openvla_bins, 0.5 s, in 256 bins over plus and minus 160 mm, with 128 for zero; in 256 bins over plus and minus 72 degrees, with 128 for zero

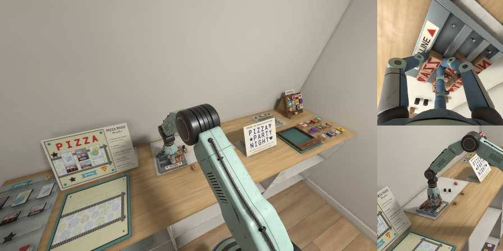R -111 220 835, 3 78 63, -36 -58 73, 19, tips 0 -34 147, 7 5 146, -8 5 147. Base. Camera 736, 0 -79 -62

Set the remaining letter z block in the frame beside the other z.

128 128 128 128 128 128 79 128 102 128 136 136 128 122 135 129 128 128 128
